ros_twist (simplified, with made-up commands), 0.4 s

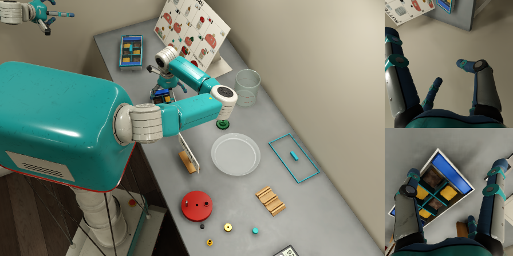R 424 -215 52, 0 1 -100, 50 -87 -1, 126, tips 0 -73 123, 91 0 113, 0 72 124, -96 0 109. L 489 259 330, 81 -12 -57, -58 -2 -82, 43, tips 0 28 123, 96 0 108, 0 -28 123, -93 0 111. Base. Camera -517 -553 1272, 54 14 -83, 25 -97 1

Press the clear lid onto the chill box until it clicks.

right_twist: {linear: {x: 0.001, y: 0.000, z: 0.011}, angular: {x: 0.00, y: 0.00, z: 0.00}}
right_gripper: {position: 0.126}
right_thumb: {thumb_x: 0.000, thumb_y: 0.014, thumb_z: 0.000}
right_index: {index_x: 0.000, index_y: 0.000, index_z: 0.000}
right_middle: {middle_x: 0.000, middle_y: -0.013, middle_z: -0.001}
right_ring: {ring_x: 0.000, ring_y: 0.000, ring_z: 0.000}
left_twist: {linear: {x: 0.000, y: 0.000, z: 0.000}, angular: {x: 0.00, y: 0.00, z: 0.00}}
left_gripper: {position: 0.043}
left_thumb: {thumb_x: 0.000, thumb_y: 0.000, thumb_z: 0.000}
left_index: {index_x: 0.000, index_y: 0.000, index_z: 0.000}
left_middle: {middle_x: 0.000, middle_y: 0.000, middle_z: 0.000}
left_ring: {ring_x: 0.000, ring_y: 0.000, ring_z: 0.000}
cmd_vel: {linear: {x: 0.000, y: 0.000}, angular: {z: 0.000}}
